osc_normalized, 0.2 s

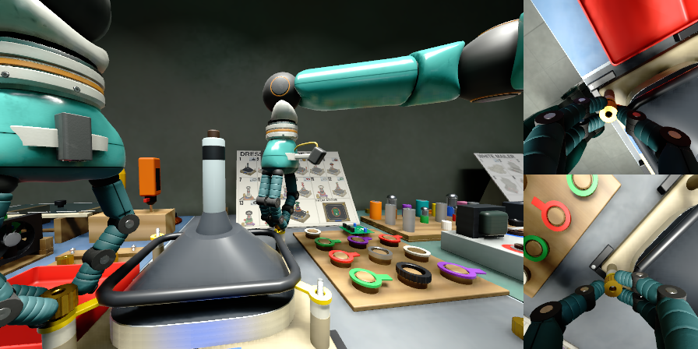R 510 -88 100, 0 0 -100, -70 71 0, 10, tips 0 -14 145, 12 12 146, -12 14 146. L 341 133 101, 1 0 -100, 84 -54 0, 9, tips 0 14 145, 12 -12 145, -12 -13 146. Base. Head -7 2. Camera 183 -11 197, 99 -12 -4, -12 -99 0

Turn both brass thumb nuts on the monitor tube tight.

[-0.010, 0.000, 0.000, -0.003, 0.002, -0.689, 1.00, 0.000, 0.000, 0.000, 0.000, -0.006, -0.005, 0.000, -0.006, -0.003, -0.003, -0.003, 0.000, -0.005, -0.003, -0.692, 1.00, 0.000, 0.000, 0.000, 0.000, 0.000, 0.000, 0.000, 0.000, 0.000, 0.000, 0.000, 0.000, 0.000, 0.000]
